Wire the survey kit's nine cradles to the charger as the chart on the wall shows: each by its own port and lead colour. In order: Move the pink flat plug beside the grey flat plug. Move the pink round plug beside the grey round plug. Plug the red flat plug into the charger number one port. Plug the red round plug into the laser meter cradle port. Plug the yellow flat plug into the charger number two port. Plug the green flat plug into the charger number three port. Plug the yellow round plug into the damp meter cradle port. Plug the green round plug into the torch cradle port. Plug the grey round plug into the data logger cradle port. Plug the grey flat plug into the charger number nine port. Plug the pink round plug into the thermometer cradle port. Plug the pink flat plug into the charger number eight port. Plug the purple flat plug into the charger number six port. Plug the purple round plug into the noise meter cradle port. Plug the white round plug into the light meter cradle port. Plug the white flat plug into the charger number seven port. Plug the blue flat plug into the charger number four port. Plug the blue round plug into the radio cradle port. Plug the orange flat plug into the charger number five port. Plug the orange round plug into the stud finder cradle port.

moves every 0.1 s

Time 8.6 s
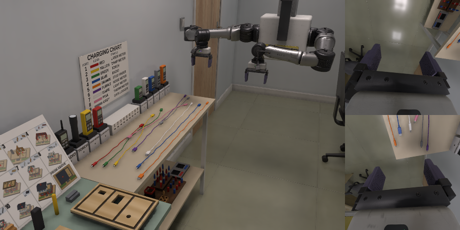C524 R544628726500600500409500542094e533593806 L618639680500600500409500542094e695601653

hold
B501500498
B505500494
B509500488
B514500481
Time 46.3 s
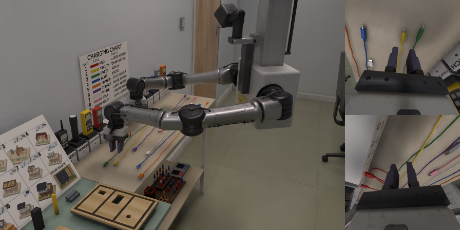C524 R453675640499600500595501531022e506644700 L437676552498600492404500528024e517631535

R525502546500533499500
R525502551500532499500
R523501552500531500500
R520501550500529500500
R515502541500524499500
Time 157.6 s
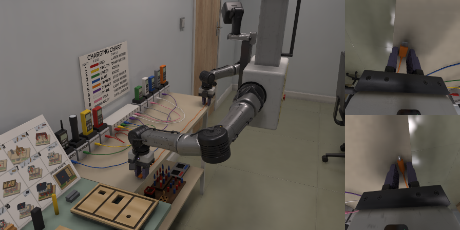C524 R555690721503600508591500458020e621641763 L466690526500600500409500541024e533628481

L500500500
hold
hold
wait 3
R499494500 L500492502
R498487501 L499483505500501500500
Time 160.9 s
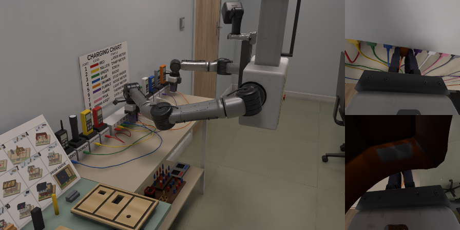C524 R502683766493600503542500591010e586638755 L446683644500600500542500591015e488644574

hold
R500500501
R497500502500499500500 L496500501500499499500
R494499503500499501500 L493500502
R492498504 L491498504
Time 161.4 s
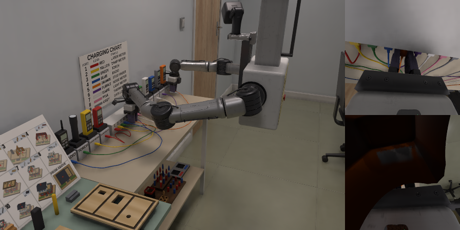C524 R500684767492600503541500591011e585638755 L444684644501600500541500591015e488644576

R491498505501500501500 L491498504501500501500
R490499505 L490499504
R488498506501500502500 L488498505501500502500
R487498506 L487498506
R487498506 L487498506
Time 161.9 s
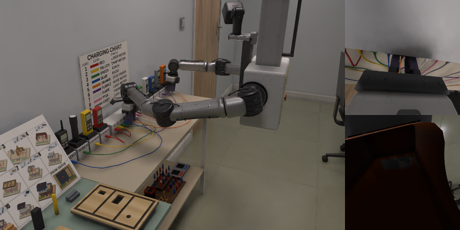C524 R498683768492600504541500591011e581638753 L442683645501600500541500591015e489642580

L490498505
L490498505
hold
hold
R495498503 L493499504
R498499502500500500500 L496500502500500501500
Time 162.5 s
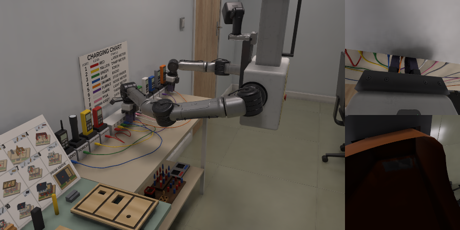C524 R497684768491600504541500591011e581638753 L442683645501600500541500591015e489642580

L497500502
hold
hold
L498499501500500500500
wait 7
R498500502500500500513 L499499501500500500510
L499499501500500500507
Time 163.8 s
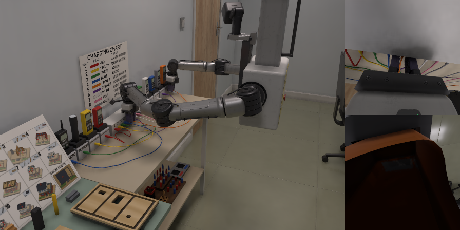C524 R497683768492600503541500591011e581638753 L442683645501600499541500591015e489642580

hold
hold
R499500500
hold
R502499499 L501499499
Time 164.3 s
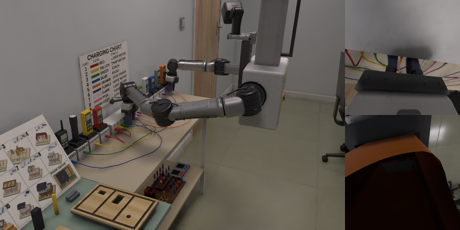C524 R497683769492600503541500591024e581638753 L441683646501600499541500591022e489642580

R505491498 L503492498501500501500
R510482495 L509483497
R520473487 L522473494501500502500
R530468479 L536468492501500503500
R537468473 L545469491502500504500e497497468
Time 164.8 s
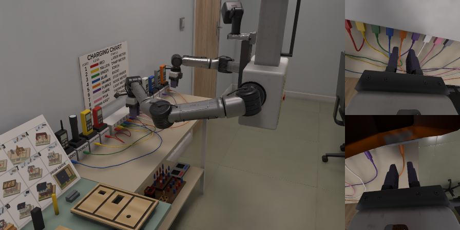C524 R505673763492600504541500591024e590635758 L450672643497600501541500591022e487641571

R536473472 L546474492502500504500e497489470
R528481478 L535482494e497485479
R518488486 L522488496501500501500e498488487
R508494494 L510494499e499493494
L504498500
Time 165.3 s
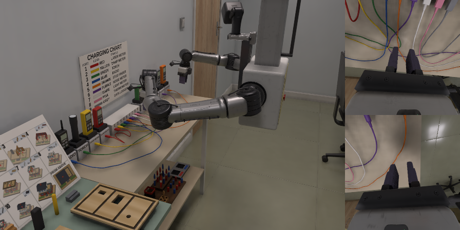C524 R518663753492600504541500591024e601632761 L466663640492600504541500591022e486636561

hold
hold
hold
hold
hold
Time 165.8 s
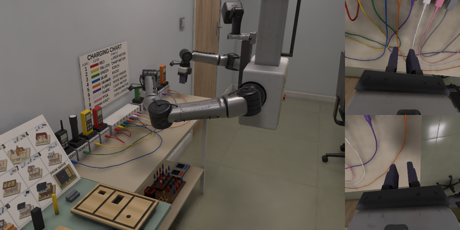C524 R518663753492600503541500591024e601632761 L466663640493600504541499591022e486636561

hold
hold
hold
hold
hold
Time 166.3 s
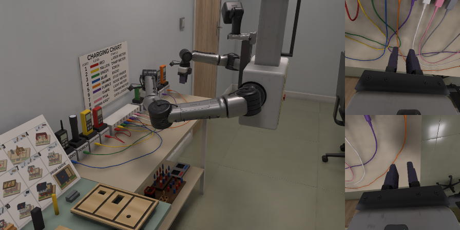C524 R518664754492600503541500591024e601632761 L466663640493600504541499591022e486636561

done
